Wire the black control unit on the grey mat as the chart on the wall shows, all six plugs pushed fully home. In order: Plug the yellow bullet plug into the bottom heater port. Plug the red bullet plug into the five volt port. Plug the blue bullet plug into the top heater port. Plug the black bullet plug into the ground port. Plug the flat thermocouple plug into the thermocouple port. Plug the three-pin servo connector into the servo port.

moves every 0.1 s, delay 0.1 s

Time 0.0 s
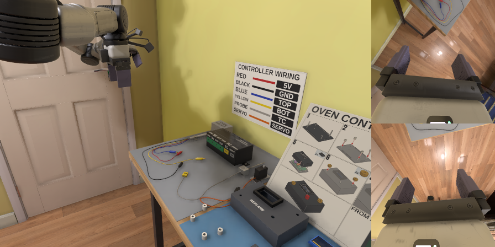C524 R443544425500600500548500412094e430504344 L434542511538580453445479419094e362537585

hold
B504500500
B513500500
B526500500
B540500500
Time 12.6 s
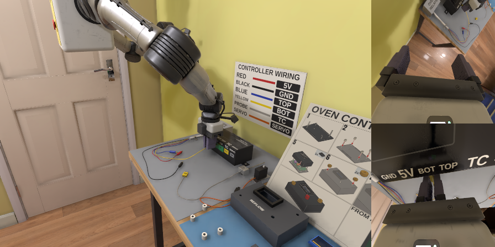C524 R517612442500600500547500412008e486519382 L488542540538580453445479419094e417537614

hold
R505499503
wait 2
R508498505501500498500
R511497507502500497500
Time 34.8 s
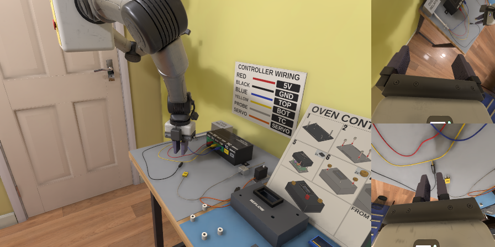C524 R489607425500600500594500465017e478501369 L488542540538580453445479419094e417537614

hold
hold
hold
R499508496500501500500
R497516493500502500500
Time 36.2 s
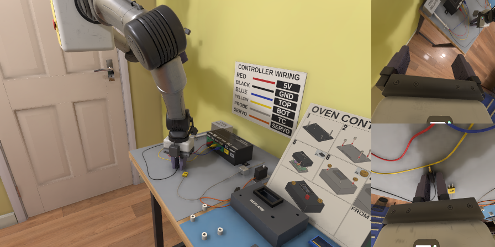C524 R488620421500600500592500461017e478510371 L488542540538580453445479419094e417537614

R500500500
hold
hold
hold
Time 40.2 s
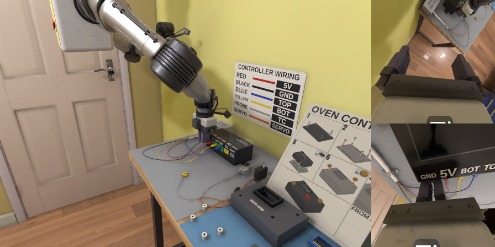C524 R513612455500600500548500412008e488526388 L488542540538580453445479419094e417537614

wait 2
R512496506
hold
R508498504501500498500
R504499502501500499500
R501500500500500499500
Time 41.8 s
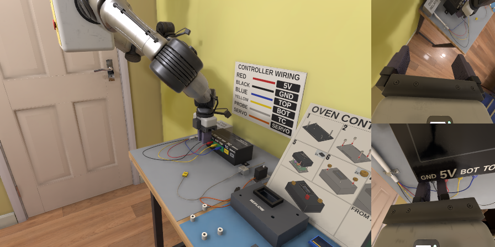C524 R513612455501600500548500412017e488526387 L488542540538580453445479419094e417537614

hold
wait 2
R498493499
R496487496500499500512
R493487486500494500500
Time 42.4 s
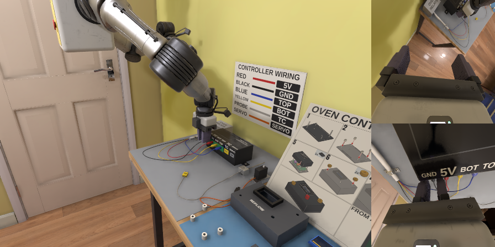C524 R513610455501600500548500412017e488526387 L488542541538580453445479419094e417537614

R489491475500488500500
R485495465500483501500
R484498460500481501500
R484500459500480500500
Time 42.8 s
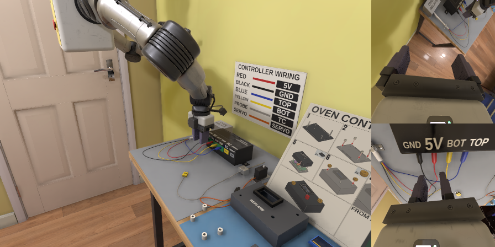C524 R508606443500600500563500422029e485517380 L488542540538580453445479419094e417537614

R484501459500480500500
R484501459500480500500
R484500459500480500500
R484500460500481500500
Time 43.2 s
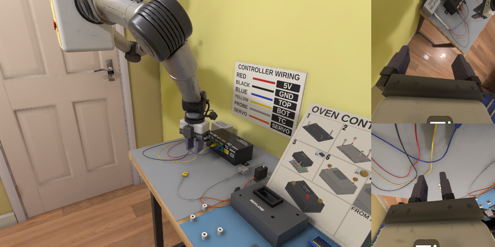C524 R501607426500600500583500444029e481505372 L488542540538580453445479419094e417537614

R485500463500483500500
R488500470500486500500
R491500478499489500500
R495500488499494500500
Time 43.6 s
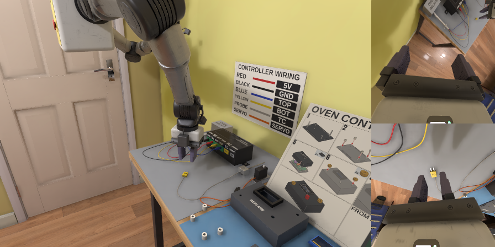C524 R494607411500600500594500466029e477494367 L488542540538580453445479419094e417537614

hold
hold
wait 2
R498508496500500500495
R496517491
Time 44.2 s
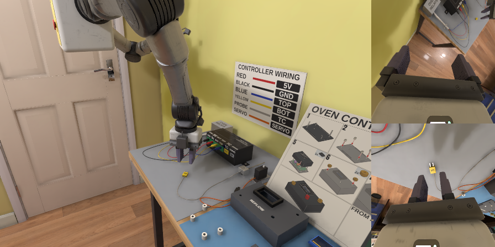C524 R494607410500600500595500468029e477493367 L488542540538580453445479419094e417537614

R495525489500501500500
R496527490
R497523494
R499516497
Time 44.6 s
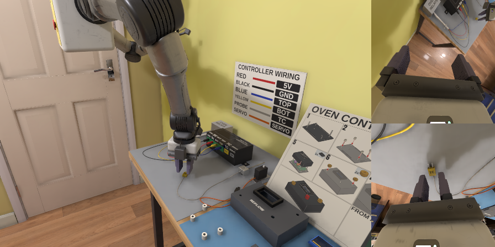C524 R492616406500600500594500467024e477499368 L488542540538580453445479419094e417537614

R499508499
hold
R500500500
R500500500500500500476
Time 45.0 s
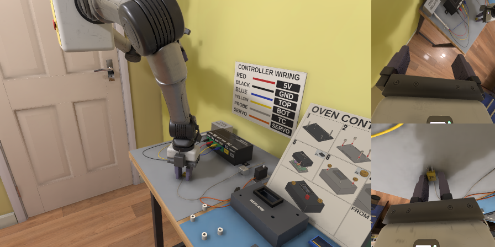C524 R492620406500600500594500467024e477503368 L488542540538580453445479419094e417537614

hold
hold
hold
hold
hold
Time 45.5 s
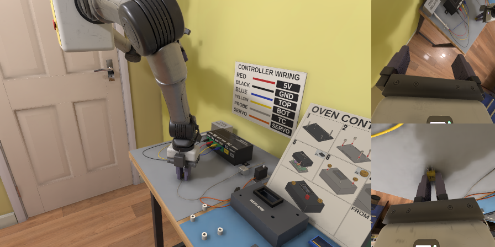C524 R492620406500600500594500467013e477503368 L488542540538580453445479419094e417537614

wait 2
R502492501500503500500
R504484503500507500500
R512482508500513500500
R519486515500517500500
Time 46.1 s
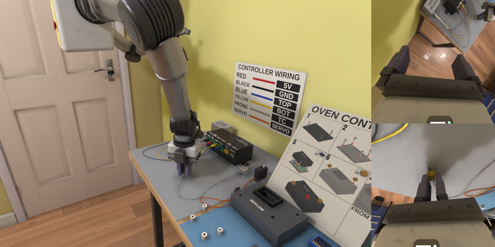C524 R493616407500600500592500461013e477500368 L488542540538580453445479419094e417537614

R525491520501518500500
R526495522501518500500
R527496521500519500500
R527496521500519500500
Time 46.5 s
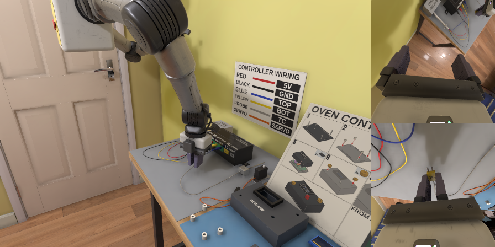C524 R503612414500600500578500438013e479501369 L488542540538580453445479419094e417537614

R527497521500519500500
R527497520500519500500
R526498519500518500500e510514512
R525500516500516500500e510512512
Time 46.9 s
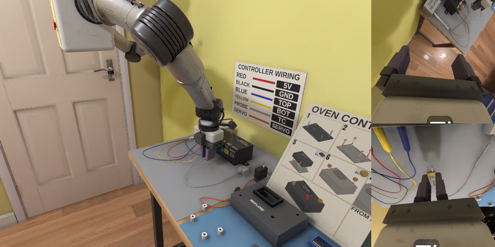C524 R514611423500600500558500419013e481508373 L488542540538580453445479419094e417537614

R521501512500510499500
R515501508500504499500
R507500504500501500500
hold
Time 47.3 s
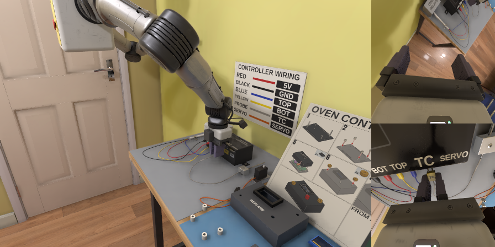C524 R522611427500600500548500412013e485512377 L488542540538580453445479419094e417537614

R500500500
hold
hold
R502500502
R504500503
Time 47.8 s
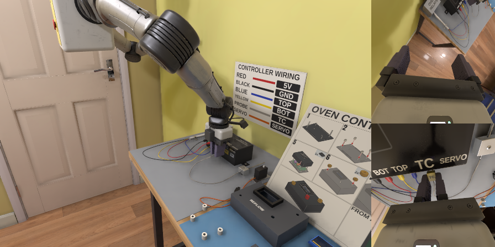C524 R522611427500600500548500412013e485512377 L488542540538580453445479419094e417537614

R505500504
R504501503
R504500502
R505500502
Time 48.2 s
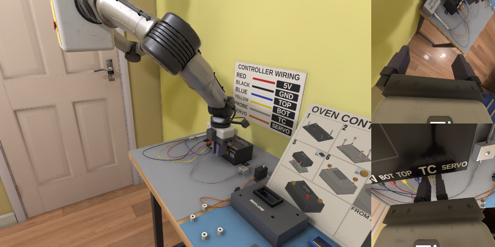C524 R524612429500600500548500412013e486514378 L488542540538580453445479419094e417537614

R507499503
R508499505501500498500
hold
hold
